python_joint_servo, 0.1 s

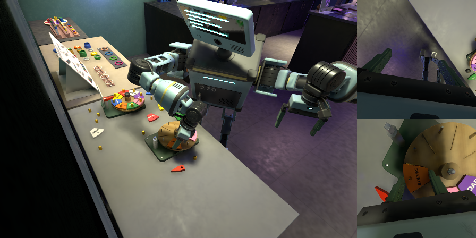R joints 136 17 -107 100 -86 95 161, 494 -110 55, 5 -36 -93, -99 -15 0, 55. L joints 151 59 -88 103 -69 112 -131, 457 329 265, 0 0 -100, 0 -100 0, 110. Torso joints 323. Base. Camera 1098 77 740, -73 -22 -65, -32 94 5
right.servo_j([2.372, 0.296, -1.873, 1.739, -1.506, 1.665, 2.810])
right.gripper.move(0.055)
left.servo_j([2.637, 1.031, -1.540, 1.806, -1.197, 1.946, -2.290])
left.gripper.move(0.110)
torso.move(0.323)
base.move(0.000, 0.000, 0.000)

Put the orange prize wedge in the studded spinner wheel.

right.servo_j([2.368, 0.295, -1.875, 1.738, -1.510, 1.661, 2.811])
right.gripper.move(0.044)
